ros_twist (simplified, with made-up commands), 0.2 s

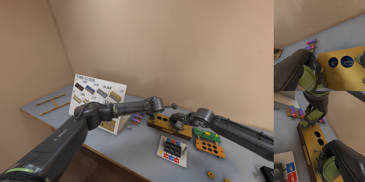R 537 -115 830, 3 3 -100, 85 52 4, 0, tips 18 40 101, 20 55 102, 6 44 72, -10 41 64, -22 40 58. L 580 21 836, 0 0 -100, -96 -28 0, 9, tips 17 -29 106, 18 -63 108, 6 -44 74, -10 -41 66, -21 -39 60. Base. Camera 106 19 1327, 84 18 -52, 21 -98 0

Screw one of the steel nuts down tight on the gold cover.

right_twist: {linear: {x: 0.000, y: 0.000, z: 0.000}, angular: {x: 0.00, y: 0.00, z: 0.00}}
right_gripper: {position: 0.002}
right_thumb: {thumb_x: 0.000, thumb_y: 0.000, thumb_z: 0.000}
right_index: {index_x: 0.000, index_y: 0.000, index_z: 0.000}
right_middle: {middle_x: 0.000, middle_y: 0.000, middle_z: 0.000}
right_ring: {ring_x: 0.000, ring_y: 0.000, ring_z: 0.000}
right_little: {little_x: 0.000, little_y: 0.000, little_z: 0.000}
left_twist: {linear: {x: 0.001, y: 0.002, z: -0.001}, angular: {x: 0.00, y: 0.00, z: 0.00}}
left_gripper: {position: 0.007}
left_thumb: {thumb_x: 0.003, thumb_y: -0.009, thumb_z: -0.006}
left_index: {index_x: 0.005, index_y: 0.009, index_z: -0.010}
left_middle: {middle_x: 0.000, middle_y: 0.000, middle_z: -0.011}
left_ring: {ring_x: 0.000, ring_y: 0.000, ring_z: -0.007}
left_little: {little_x: -0.001, little_y: 0.000, little_z: -0.011}
cmd_vel: {linear: {x: 0.000, y: 0.000}, angular: {z: 0.00}}
